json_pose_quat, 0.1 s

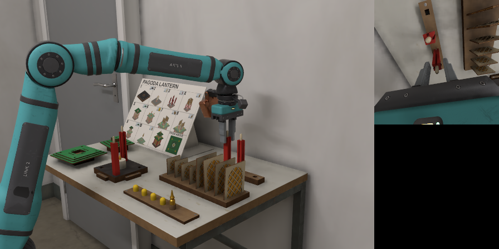R 770 -94 124, 0 0 -100, -98 -22 0, 31. Camera 22 -1142 502, 48 84 -25, 87 -50 -2
{"arm": {"position": [0.770, -0.094, 0.124], "rotation": [0.000, 0.781, -0.625, -0.001], "gripper": 0.031}}

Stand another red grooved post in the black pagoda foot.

{"arm": {"position": [0.770, -0.094, 0.095]}}
